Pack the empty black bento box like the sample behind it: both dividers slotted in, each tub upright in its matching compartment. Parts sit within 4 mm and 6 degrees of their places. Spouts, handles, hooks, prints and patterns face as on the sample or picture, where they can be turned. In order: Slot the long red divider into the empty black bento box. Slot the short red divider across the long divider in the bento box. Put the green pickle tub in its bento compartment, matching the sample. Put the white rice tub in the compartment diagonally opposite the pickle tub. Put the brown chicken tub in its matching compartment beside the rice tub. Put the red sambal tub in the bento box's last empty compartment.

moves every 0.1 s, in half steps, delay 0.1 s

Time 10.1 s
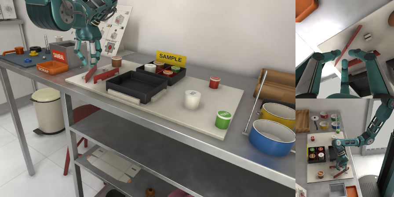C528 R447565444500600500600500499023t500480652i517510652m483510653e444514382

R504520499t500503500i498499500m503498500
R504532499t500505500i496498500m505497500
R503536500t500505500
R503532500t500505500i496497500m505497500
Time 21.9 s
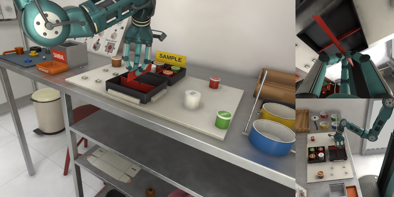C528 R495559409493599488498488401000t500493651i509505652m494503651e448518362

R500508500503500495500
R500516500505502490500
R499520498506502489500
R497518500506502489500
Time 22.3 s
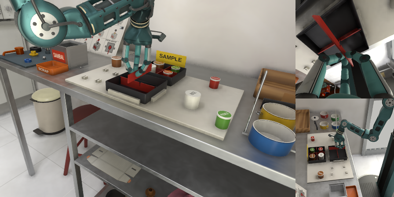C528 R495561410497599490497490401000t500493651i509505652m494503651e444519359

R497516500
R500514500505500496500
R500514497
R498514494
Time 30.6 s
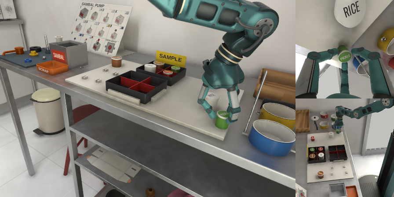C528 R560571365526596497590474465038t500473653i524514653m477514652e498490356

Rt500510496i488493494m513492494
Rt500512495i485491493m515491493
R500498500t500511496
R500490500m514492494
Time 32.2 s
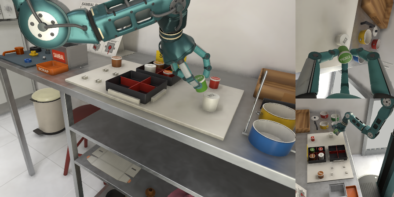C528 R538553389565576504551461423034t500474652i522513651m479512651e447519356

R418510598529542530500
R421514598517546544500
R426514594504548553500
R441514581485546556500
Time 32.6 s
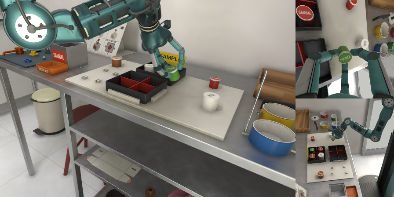C528 R521555409546589500530485406034t500474652i522513651m479512651e447519360

R456512562472538553500
R475514535475524541500
R491516514484512524500
R497516500494504511500
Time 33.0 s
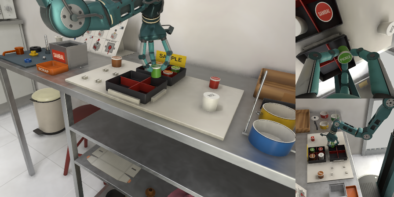C528 R512559419514597478513476404034t500474652i522513651m479512651e459513373

R499512498
hold
hold
hold
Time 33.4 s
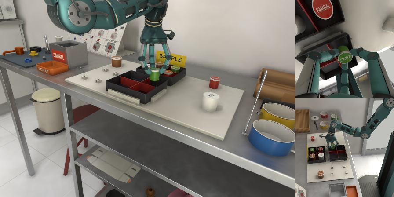C528 R512561419511597476513475404034t500474652i522513651m479512651e459513374

R503508500501500502500
R503516500501500504500i488491495
R502524499
R502530499501500502500
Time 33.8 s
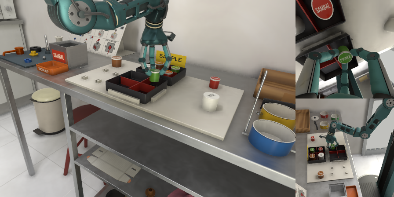C528 R512563419509597477514476404034t500474652i522513651m479512651e460513374

R500534500i487491494
R500530500i487491494
R500522500i488491494
R500514500t500508497i491493496m511494496
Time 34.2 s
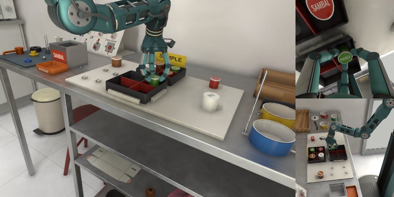C528 R512569419509597477514476404034t500474652i522513652m479512651e459513373

R500506500t500503499i497498499m504498499
R500502500t500499500i501500500m499500500
R500502500t500499500i501501500
Rt500498500i501501500m499501500
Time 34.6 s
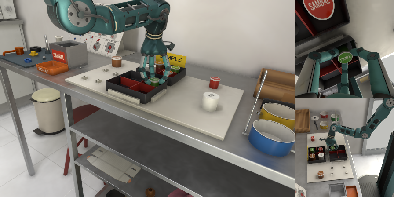C528 R512571419509597477514476404037t500473652i523514652m477513652e459513373

hold
hold
R500492500t500498500i502501500m498501500
R500480500i503502500
R500468500t500495500i506503500m495503500
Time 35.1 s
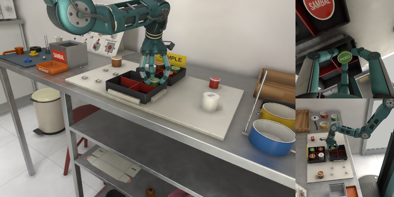C528 R512569419509597477514476404041t500471652i525515652m476514652e459513373

R502460499t500495500m495503500
R511462491501494502500
R524468479502484506500t500497500m497502500
R550484457508466512500t500493500i506504500m493504500
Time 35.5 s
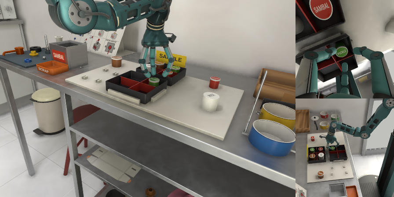C528 R514562417509597479519477404052t500466652i530517652m471517652e461512373

R575496434512448516500
R596502416514432519500
R605502408516424518500
R596502416517428514500
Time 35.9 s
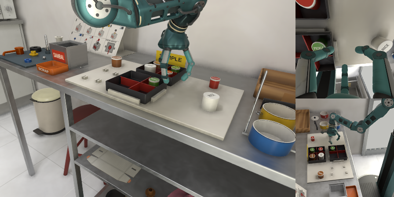C528 R532561402503600491560491421065t500459652i535520652m465520652e480504369

R576502431515440508500
R547500456510460505500
R521500479504480502500
R508500493500492500500
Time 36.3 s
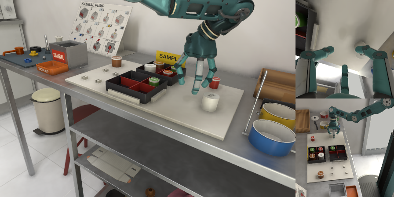C528 R543561392500600500581500442065t500459652i536521652m465520652e495492366

hold
hold
R498500501500500500500
hold
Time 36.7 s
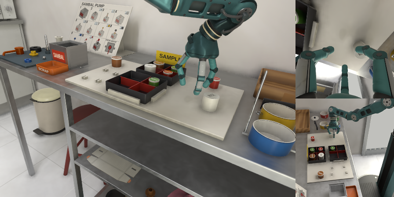C528 R544561392500600499582500443065t500459652i536521652m465520652e495492366

hold
R504496499500504500500
R511486498502508499500
R530464495504518499500
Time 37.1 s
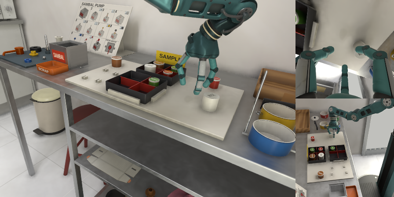C528 R545560391500600500581500441065t500459652i536521652m465520652e495492366

R546444492507528496500
R556434491507534496500
R553436491507532496500
R539452493506524498500
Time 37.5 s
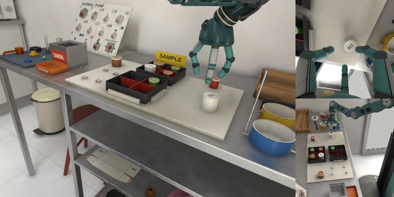C528 R555548390503600504566501425065t500459652i536521652m465520652e500487363

R521474497504514499500
R507492499
hold
R500500500
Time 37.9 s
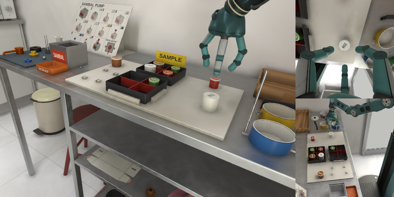C528 R558545390504600506562502421065t500459652i536521652m465520652e501485362

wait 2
R498510501e497512500
R498526501e497528500
R500544500e500542500
R500552500e500546500
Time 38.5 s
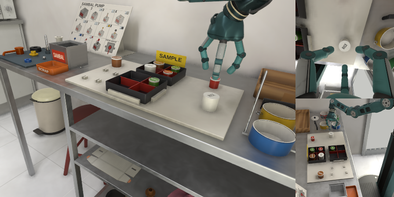C528 R557550390504600506562502421065t500459652i536521652m465520652e501490362

R500556500e500546500
R500550500e500546500
R500538500e500546500
R500520500e500538500
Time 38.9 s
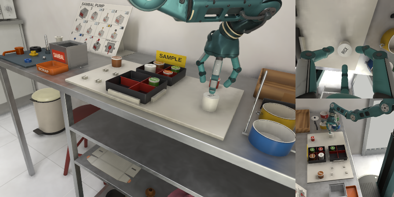C528 R558560390504600506562502421065t500459652i536521652m465520652e501500362

R500508500
hold
hold
hold
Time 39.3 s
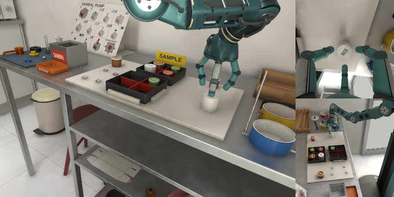C528 R558561390504600506562502421065t500459652i536521652m465520652e501502362

hold
R500510500500502500500
R500518500t500502500i498499500m502499500
R500528500500502500500t500507500i493496500m507496500
R500532500t500501500i499499500m501499500
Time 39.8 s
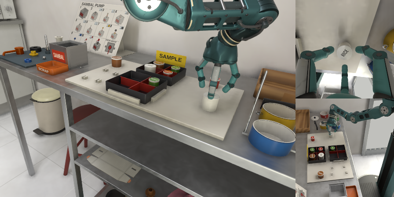C528 R558564390504600506561502421061t500461652i534520652m466519652e501502362

R500530500t500504500i494496499m507496499
R500520500t500502500i498499500m502499500
Rt500504500i497498500m504498500
Rt500504501i497498501m503498501
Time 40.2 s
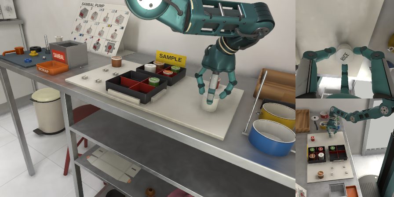C528 R558569390504600506561503421052t500465652i530517652m471517652e502501362

Rt500504501
Rt500502499i497498499m504498499
R498500501500502500500t500507498i491495497m509495497
R497492503500506500500t500510496i487492494m513492494
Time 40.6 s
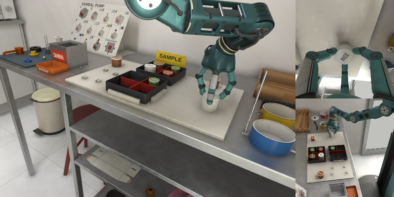C528 R558569390504600506560502420047t500468652i528516652m473516652e502502362

R494480508500516500500
R482466519500536500500t500510497i487492495m513492495
R468458530500556503500
R449456542500572503500
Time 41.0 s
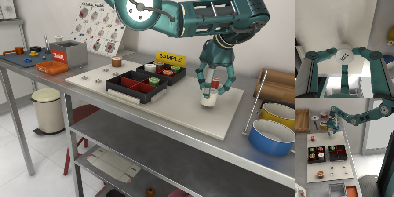C528 R554563393504600505540502409045t500469652i527516651m474515652e494510362

R437456552501582502500
R421462558503586503500
R398468563503582500500
R375478561501574502500
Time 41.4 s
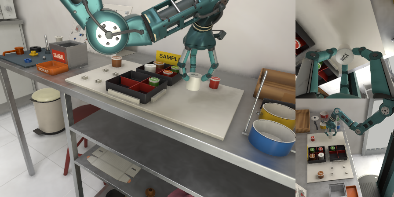C528 R539555404505600502484503401045t500469652i527516651m474515652e475524366

R359488554500558500500
R354494543500542500500
R351498527500526500500
R354500516499512498500
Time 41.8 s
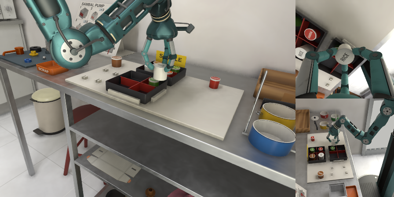C528 R509554413507600501453504412045t500469652i527516651m474515652e452533365

R368502507497502500500
R389506501498496501500
R425512499498494501500
R457516500498494501500
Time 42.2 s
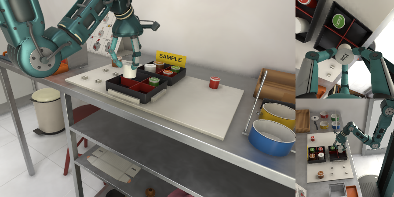C528 R486555414508600499454503411045t500469652i527516651m474515652e439536358

R482516500
R496514501
hold
hold
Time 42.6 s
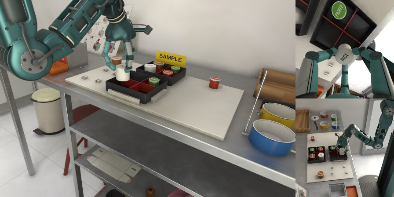C528 R484558414507600499455502411045t500469652i527516651m474515652e437536356

hold
R500506497500498500500
R500514497
R500526497500498503500
R502534499
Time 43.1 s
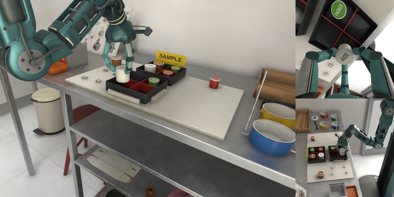C528 R484560413507600499456502410045t500469652i527516651m474515652e436536354

R502534499500498500500
R500530500
R500520500
R500514500t500507498i491494497m509494497
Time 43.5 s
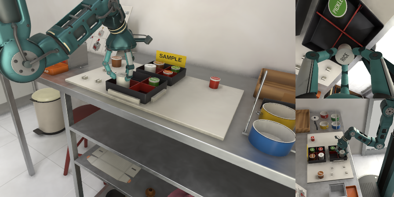C528 R484566413506600499457502410045t500469652i527516651m474515652e434536352

R500508500t500503499i497498499m503498499
Rt500499500i501500500m499500500
Rt500499500
Rt500498500i501501500m499501500
